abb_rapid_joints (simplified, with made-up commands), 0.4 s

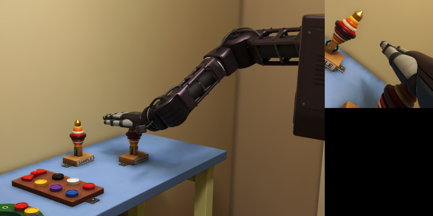R joints 87 20 -121 96 16 -77 118, 605 -60 50, 45 -11 -89, 87 -18 46, 25, tips 47 87 62, 22 121 81, 4 129 86, -15 121 82, -33 103 72. Torso joints 529. Camera -170 938 424, 54 -82 -22, -83 -55 2
MoveAbsJ [87.4,20.4,-121.1,95.5,16.1,-76.7,117.8], v10, fine, tool0;
g_MoveTo 24.9;
Set_thumb [46.7,87.3,62.5];
Set_index [22.4,120.7,81.1];
Set_middle [3.7,129.1,85.7];
Set_ring [-15.1,121.3,82.1];
Set_little [-33.4,103.0,71.7];
Set_torso [529.5];

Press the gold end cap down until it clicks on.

MoveAbsJ [85.0,19.4,-123.3,93.4,12.9,-76.0,121.6], v40, fine, tool0;
Set_thumb [46.4,87.4,62.5];
Set_index [22.3,120.4,81.0];
Set_middle [3.8,129.0,85.7];
Set_ring [-15.0,121.4,82.0];
Set_torso [528.0];
